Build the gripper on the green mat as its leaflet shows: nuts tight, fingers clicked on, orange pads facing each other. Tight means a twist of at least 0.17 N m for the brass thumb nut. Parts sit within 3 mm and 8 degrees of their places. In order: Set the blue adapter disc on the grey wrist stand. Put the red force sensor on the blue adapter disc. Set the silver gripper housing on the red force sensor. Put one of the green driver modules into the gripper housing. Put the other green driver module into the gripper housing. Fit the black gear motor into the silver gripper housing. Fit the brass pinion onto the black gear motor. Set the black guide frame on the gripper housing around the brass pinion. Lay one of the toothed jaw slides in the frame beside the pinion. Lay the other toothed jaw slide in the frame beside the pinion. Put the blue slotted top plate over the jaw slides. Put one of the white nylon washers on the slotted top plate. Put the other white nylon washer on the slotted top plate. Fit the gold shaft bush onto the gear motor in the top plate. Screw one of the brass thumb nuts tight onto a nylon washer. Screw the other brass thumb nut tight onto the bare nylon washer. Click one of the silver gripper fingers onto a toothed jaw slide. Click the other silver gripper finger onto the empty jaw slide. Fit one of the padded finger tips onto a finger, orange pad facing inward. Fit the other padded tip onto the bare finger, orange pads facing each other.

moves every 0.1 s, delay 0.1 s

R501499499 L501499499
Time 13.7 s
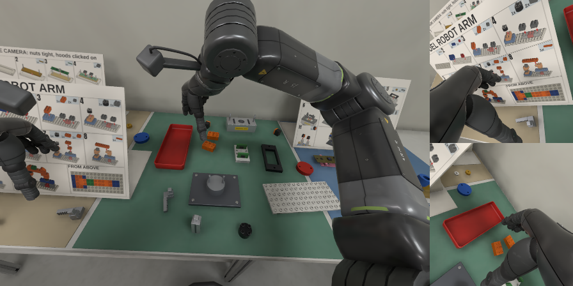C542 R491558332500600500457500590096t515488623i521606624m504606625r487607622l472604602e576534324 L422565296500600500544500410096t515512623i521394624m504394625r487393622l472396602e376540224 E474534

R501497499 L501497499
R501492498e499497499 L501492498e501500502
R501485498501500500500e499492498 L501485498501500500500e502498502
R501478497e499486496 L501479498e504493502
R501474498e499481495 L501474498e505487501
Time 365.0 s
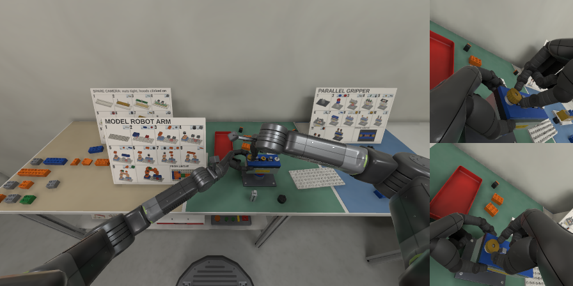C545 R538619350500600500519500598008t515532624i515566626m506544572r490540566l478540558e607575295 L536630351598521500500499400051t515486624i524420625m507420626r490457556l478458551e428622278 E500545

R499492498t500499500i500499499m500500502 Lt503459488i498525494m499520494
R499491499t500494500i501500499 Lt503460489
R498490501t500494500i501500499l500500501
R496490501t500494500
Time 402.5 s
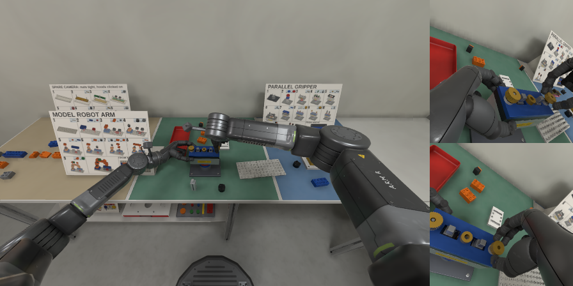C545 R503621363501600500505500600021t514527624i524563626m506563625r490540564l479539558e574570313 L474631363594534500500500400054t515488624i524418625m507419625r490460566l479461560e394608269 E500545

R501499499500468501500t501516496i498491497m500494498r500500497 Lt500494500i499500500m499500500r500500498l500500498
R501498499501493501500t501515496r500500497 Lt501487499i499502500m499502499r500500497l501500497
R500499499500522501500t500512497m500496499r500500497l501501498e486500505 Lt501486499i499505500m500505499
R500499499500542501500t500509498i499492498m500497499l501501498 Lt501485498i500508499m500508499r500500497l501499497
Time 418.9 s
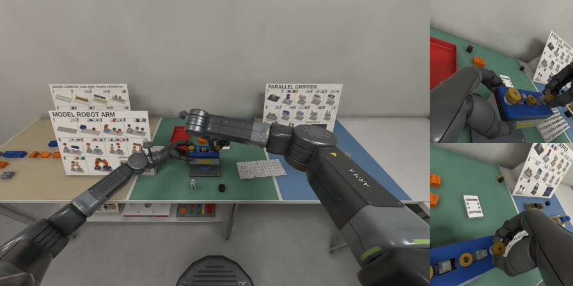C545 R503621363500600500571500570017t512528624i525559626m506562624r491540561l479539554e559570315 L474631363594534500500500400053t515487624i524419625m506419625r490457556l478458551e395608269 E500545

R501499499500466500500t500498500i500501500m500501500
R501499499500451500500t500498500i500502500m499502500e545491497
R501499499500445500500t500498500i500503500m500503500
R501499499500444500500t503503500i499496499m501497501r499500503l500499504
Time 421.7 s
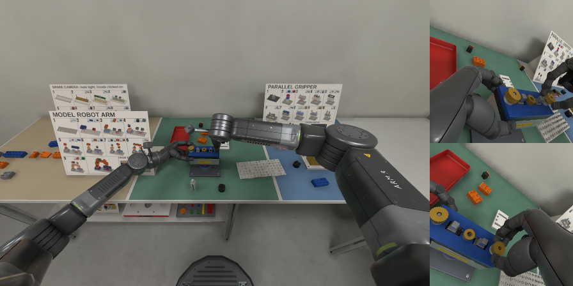C545 R502621363500600500514500599017t514529624i524560626m507561625r490540564l479540556e577568313 L474631363594534500500500400053t515487624i524419625m506419625r490457556l478458551e394608269 E500545

R501498499500557499500t503514496l500500498
R501498498500543499500t502508498i499496498m500497499r500500499l500500499
R501498498500520499500t501500500i500501500m500501500r500500502l500500501
R501499499500492500500t500499500i500501500r500500502e506495501
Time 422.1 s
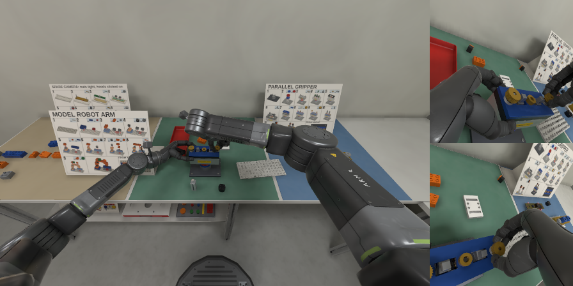C545 R503621363500600500571500571018t513528624i524560626m507561625r490540561l479540554e559571315 L474630363594534500500500400053t515487624i524419625m506419625r490457556l478458551e394608269 E500545

R501499499500467500500t500498500i500501500m500501500
R501499499500451500500t500498500i500502500m500502500
R501499499500445500500t500498500i500503500m500503500e548491494
R501499499500444500500t502507500i499495499m500498500r500501503l500500503
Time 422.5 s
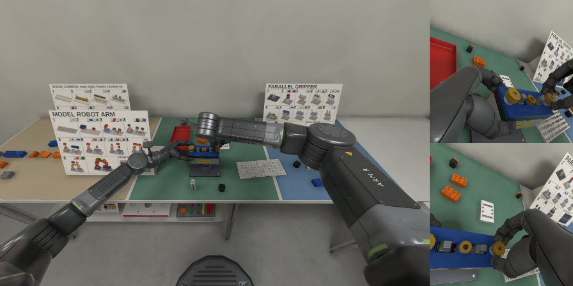C545 R502621363500600500533500594022t513526624i524562626m507564625r490540563l479540556e567569314 L474630363594534500500500400053t515487624i524419625m506419625r490457556l478458551e394608269 E500545

R501498499500444501500t503512498i499492498m499494499r500501500l500500501
R501498499500457501500t503517496i498490497m499492498r500501498l500501498
R502498500501480501500t501515496
R501499500500508501500t499515496i498490497r500500497e495498502
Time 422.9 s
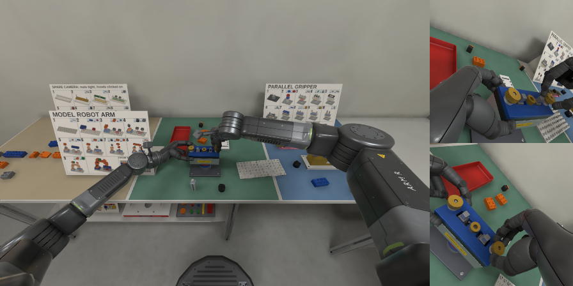C545 R502621363501600500469500595017t516529624i524561626m506561625r490541563l478540556e583567311 L474630363594534500500500400053t515487624i524419625m506419625r490457556l478458551e394608269 E500545

R501499499500533501500r500500497l501501498
R501499499500549500500t498510497i499493498m500497499l500501498
R501499499500555500500t500510497r500500497l500501498
R501499499500557499500l500500498e449506508
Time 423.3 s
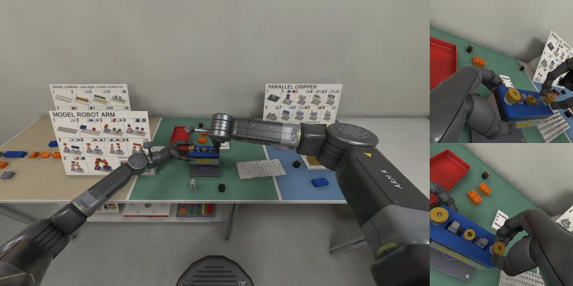C545 R502621363500600500514500599018t514528624i524560626m506562625r490541559l479541553e577568313 L474631363594534500500500400053t515487624i524419625m506419625r490457556l478458551e394608269 E500545

R501499499500556499500r500501498l500500498
R501498498500544499500
R501499498500524500500
Rr499501499
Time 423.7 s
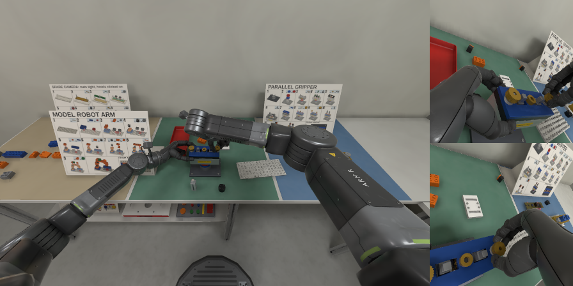C545 R503621363500600500572500569018t513528624i524560626m506562625r491542557l478541551e559571315 L474631363594534500500500400053t515487624i524419625m506419625r490457556l478458551e395608269 E500545

hold
Rr499501499
Rt502510498
R501498499500498500500t501505499i500497499m500498499
R501498498500495500500t500499500i500501500m500501500
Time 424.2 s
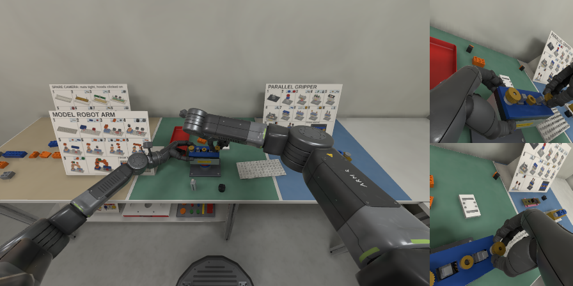C545 R502621363500600500574500567018t513528624i524560626m506562625r490542556l478541551e557571315 L474631363594534500500500400053t515487624i524419625m506419625r490457556l478458551e394608269 E500545

R502499498500482500500
R502499499500464500500t500498500i499502500m500502500e535492499
R502499499500450500500t500498500i500502500m500502500
R501498499500445501500t501499500i500500499m501500500r500499503l500499502
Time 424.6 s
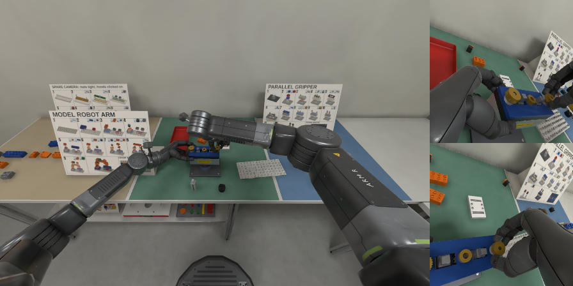C545 R503621363500600500556500583021t513527624i524562626m506563625r490543556l478541551e563570315 L474631363594534500500500400053t515487624i524419625m506419625r490457556l478458551e395608269 E500545

R501499499500444501500t502501500i500494500m500495500r500498510l501498509e547492491
R501499499500444501500i500494500m500495500
R501498499501459501500i499500500m500495500
R501498498501482501500i499501499
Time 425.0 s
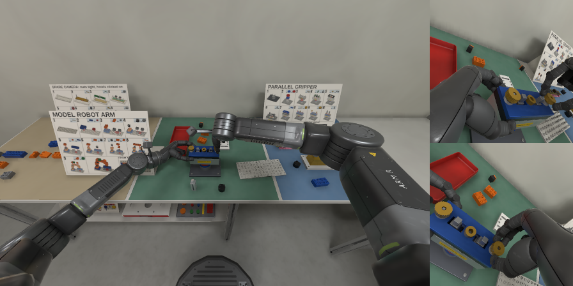C545 R502621363501600499485501599020t515526624i524561626m506561625r490540564l479539558e581566312 L474631363594534500500500400053t515487624i524419625m506419625r490457556l478458551e394608269 E500545

R500499498500511501500t500506499i499493498m500498499
R500499498500535500500t501511498i499489498m500496498r500500497l500500497
R499499498500550500500t501511497m500495497l501500497e460504511
R500499498500556500500t503512497i498491497m500495497
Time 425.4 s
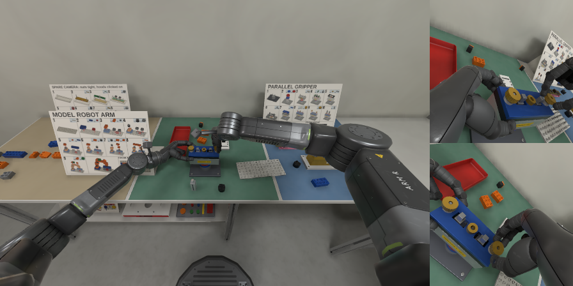C545 R503621363500600500488500599018t514527624i524561626m506560625r490541566l479539559e581567311 L474631363594534500500500400053t515487624i524419625m506419625r490457556l478458551e394608269 E500545

R500499499500557500500t504513496i498490496m499494497r500500497l501501498
R500499499500556500500i498491497l500500498e446508505
R499499498500541499500t502507499i499496499m500498499r500500499l500500499 Lt502485498
R499498498501518499500t500500501i500500501m501500500r500500502l500499501
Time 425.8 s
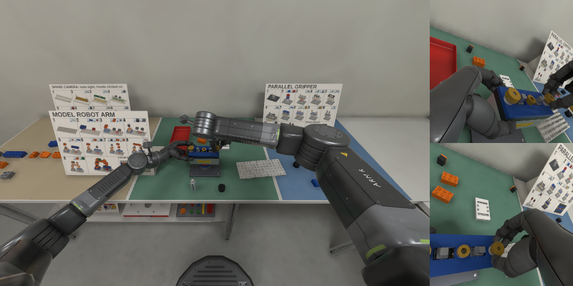C545 R503621363499600499559501581017t513527624i524560626m506559625r490541562l479540556e563570315 L474631363594534500500500400053t515487624i524419625m506419625r490457556l478458551e394608269 E500545

R500499499500490500500t500499500i500501500m501501500r500500502
R501499499500465500500t501498500i500501500m500501500
R501499499500450500500t501497499i500502499m500502499e545491497
R501499499500444500500t501499500i500499499m499500500r500500503l500500502
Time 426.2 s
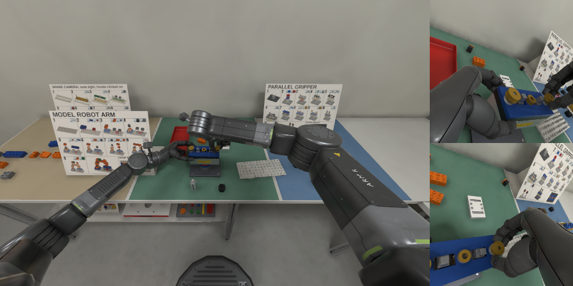C545 R503621363500600500556500583021t513526624i524562627m507561625r490540563l479539557e563570315 L474631363594534500500500400053t516487624i524419625m506419625r490457556l478458551e394608269 E500545

R501499499500444501500t502505500i499496499l500500503
R501499499500445501500t502505500i499497499m500501500e543494489
R501498499500460501500t501505500
R501498499501483501500t500503499i499495498m500498499
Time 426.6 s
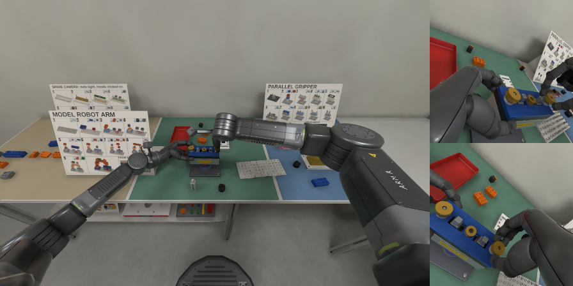C545 R502621363501600500484500599020t515527624i524562626m506562625r490540566l478539559e581567311 L474630363594534500500500400053t516487624i524419625m506419625r490457556l478458551e394608269 E500545

R501499499500512501500t499507498i499492498m500495499r500500498l501500498
R501499499500536500500t500511497i499491497m500493498r500500497
R501499499500550500500t500509498i499493498m500496499l501500497e462505510
R501498499500555500500t501509498r500500497l501500497
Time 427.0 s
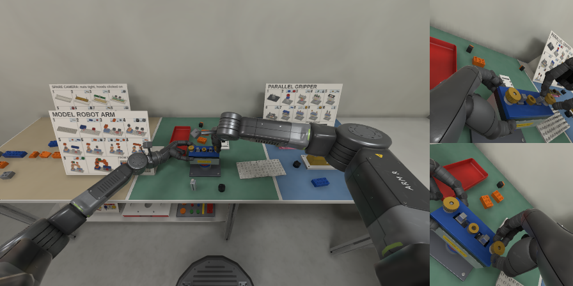C545 R502621363500600500489500599018t514528624i524561626m506561625r490540564l479539558e580567312 L474630363594534500500500400053t516487624i524419625m506419625r490457556l478458551e394608269 E500545

R501498499500556500500t502511497i498493498m500495498r500500497
R501498499500556499500t502512497l500500498e447506505
R501499498500542499500t501506499i499497499m500498499r500501500l500500499
R501498498501518499500t500499500i501500500m499500500r500500502l500500501
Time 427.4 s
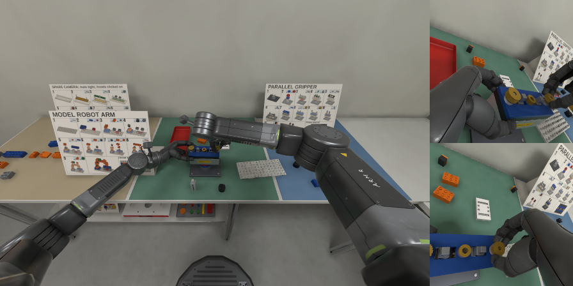C545 R503621363499600500559501581017t514528624i524560625m506561625r490540561l479539555e563570315 L474631363594534500500500400053t516487624i524419625m506419625r490457556l478458551e394608269 E500545

R501499499500489500500i501501500m500501500
R501499499500464500500t501498500i500502500m500502500
R501499499500450500500t500498500i500502500m500502500e544490497
R502499499500445500500t501499500i499501500m500501500r500500502l500500502
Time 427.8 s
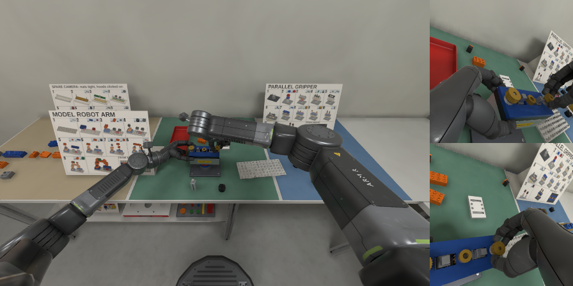C545 R503621363500600500556500583021t514527624i525562626m506563625r490540563l479539556e564570314 L474630363594534500500500400053t516487624i524419625m506419625r490457556l478458551e394608269 E500545

R501499499500444500500t501505500i499494499r500500503l500500504
R501499499500444501500l500500503
R501498499500459501500t501502500i500499499e531494491
R502498499500482501500t500505499i499497499m500498500
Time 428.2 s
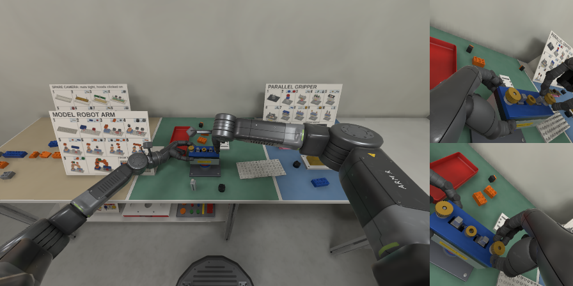C545 R502621363501600500485500599021t515527624i524561626m506564625r490540566l479539559e581567312 L474631363594534500500500400053t516487624i524419625m506419625r490457556l478458551e394608269 E500545

R501499499500511501500t500510497i499494498m500495498r500500497l500500498
R500499499500536501500t500514496i498491497m500494497l501500497
R500499499500550500500t501511497m500496498r500500497
R500498500500555499500t502508498i499493498m500497499r500500497l501501497e453505510
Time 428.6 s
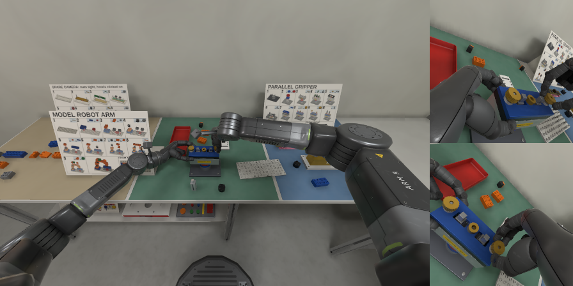C545 R502621363500600500489500599018t514529624i524562625m506562624r490540564l479539558e581567312 L474631363594534500500500400053t516487624i524419625m506419625r490457556l478458551e394608269 E500545

R501498500500556499500t503510498i499493498r500500497
R501498499501557499500t503511497m500496499l500500498
R501498498501542499500t502506499i499497499m500498499r500500499l500499500
R501498498500518499500t500500499i500501500m500500499r500500502l500500501
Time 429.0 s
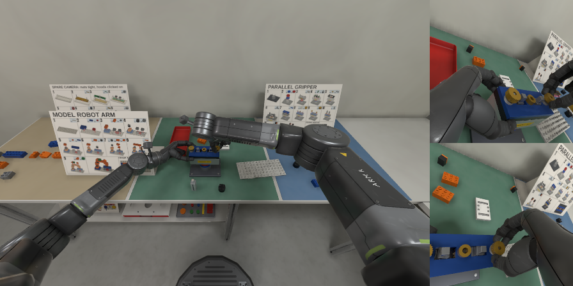C545 R503622363500600500559500581018t513529624i524561625m506562624r490540561l479540555e562570315 L474631363594534500500500400053t516487624i524419625m506419625r490457556l478458551e394608269 E500545

R501499499500488500500t500499500i500501500m500501500r500500502l500500502e510495501
R502499499500464500500t500498500i500502500m500502500
R502498499500450500500t500498500i500502500m500502500 Lt500485498m500507499
R501498499500445500500t501499500i499501500m500501501r500500502l500500502e550491493
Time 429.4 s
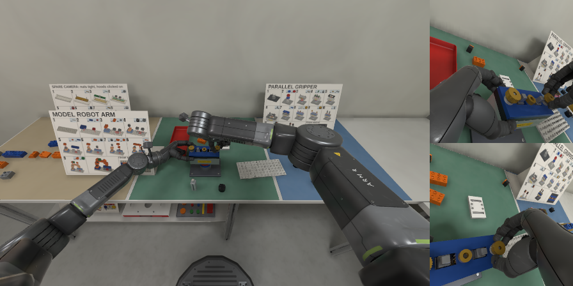C545 R503621363500600500556500583021t513527624i525563625m506563624r490540562l479539556e564569315 L474630363594534500500500400053t516487624i524419625m506419625r490457556l478458551e394608269 E500545

R501499499500444501500t502500501i499495500m500497501r500500504l500500503
R501499499500445501500t502500501
R501499499500459501500i500497500m500495500
R501499499500482501500i500500499m500495500
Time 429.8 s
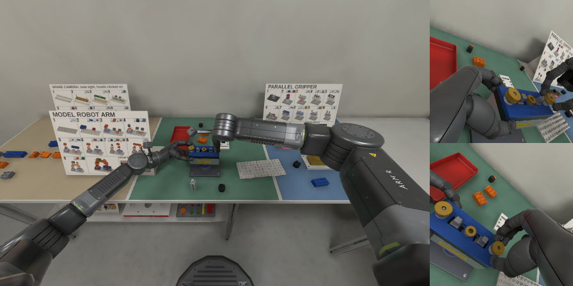C545 R503621363501600500485500599021t515526625i524562626m506562625r490540566l478539559e581567312 L474631363594534500500500400053t515487624i524419625m507419625r490457556l478458551e394608269 E500545

R500499498500511501500m500495500e492499503
R500499498500536500500t500506499i499495499m500499499
R499499498500550500500t501512497i499492498m499497497r500500498l501500498
R500500499500555500500t501516496i499490498m499493496r500500497e453507510
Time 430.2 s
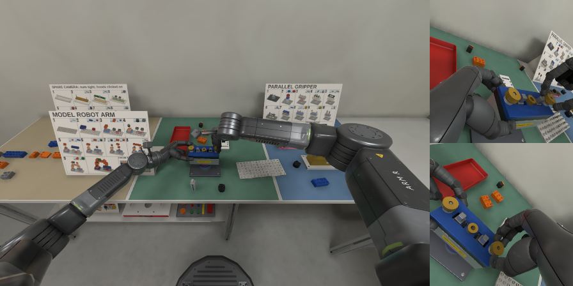C545 R502621363500600500488500599020t515526625i524562625m507560626r490540566l478539559e581567312 L474631363594534500500500400053t515487624i524419625m507419625r490457556l478458551e394608269 E500545

R501499499500556500500t502515496l501500497
R501498499500557499500i498492498r500500498
R500499498500543499500t502507499i499497499m500497499l500500499
R500499498500518499500t501500500i500501500m500501500r500500501l500500501e481500501
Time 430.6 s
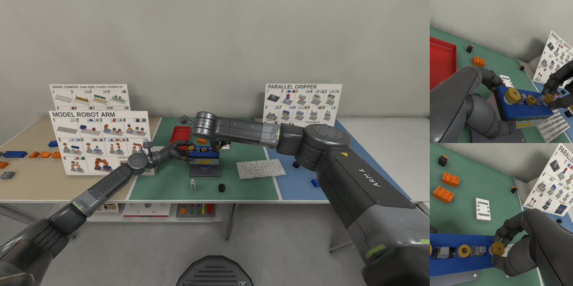C545 R503621363499600500559501581017t513528624i524559626m506560625r490540563l479539557e563570315 L474631363594534500500500400053t515487624i524419626m507419625r490457556l478458551e394608269 E500545

R501499498500489500500t501499500i500502500m500501500
R501499499500465500500t501498500i500502500m500501500
R501499499500450500500t500498500i500502500m500502500l500500501e546492496
R501499499500445500500t501500500i500500499m500500499r500500502l500500502
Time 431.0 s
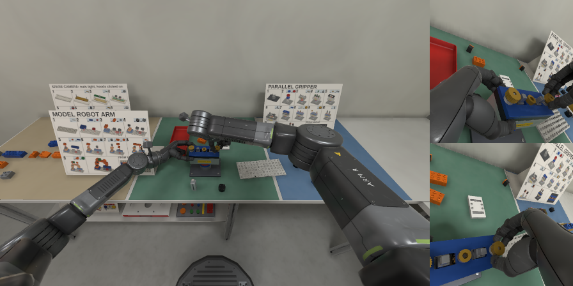C545 R503621363500600500556500583021t514526624i524562626m506562626r491540564l479539557e564570315 L474630363594534500500500400053t515487624i524419626m507419625r490457556l478458551e394608269 E500545

R501499499500445501500t501507500i499493500m500499500
R501499499500445501500i499494500m500499500e543494489
R501498499501459501500t501502500i499499500
R502498499501482501500t501507498i499497498m500497499r500501499
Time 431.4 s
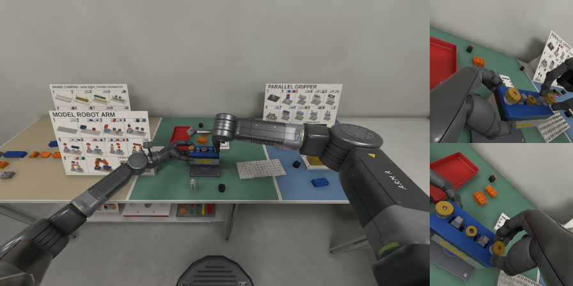C545 R502621363501600500484501599019t515528625i524561627m506562626r491540566l479539559e581567312 L474631363594534500500500400053t515487624i524419626m507419625r490457556l478458551e394608269 E500545

R501499499500512501500t500512497i499493497m500495498r500500497l500500498
R501499500499536501500t500515495i499491496m500493497
R500499500500550500500r500500497l501500497e460504511
R501499500500555500500t502515496i498491497m500493497r500500497
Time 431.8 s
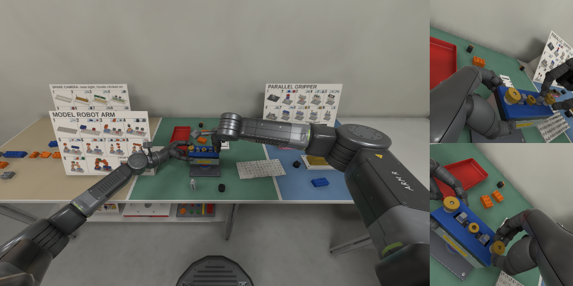C545 R502621363500600500488500599017t514529624i524561626m506562625r491540564l479539558e581568312 L474631363594534500500500400053t515487624i524419626m507419625r490457556l478458551e394608269 E500545

R501498499501556499500l501501498
R501498499500556499500i498492498r499500497l500500498e446506505
R501498499500543499500
R501498499500522499500r500500497l500500498
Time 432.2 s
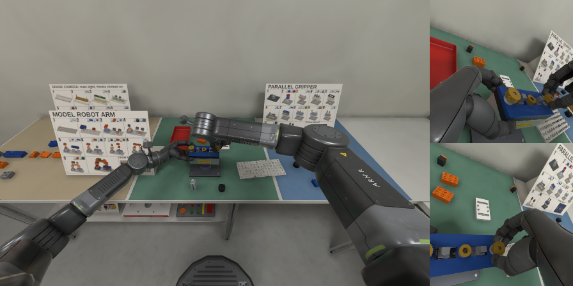C545 R503621363500600500560500580017t513529624i524560625m506561625r490540561l479540555e562570315 L474631363594534500500500400053t515487624i524419626m507419625r490457556l478458551e394608269 E500545

hold
Rt504511497i499494498m500495498r500501498l500501498
Rl500501498
Rt502508498i499496499m500497499l500500499
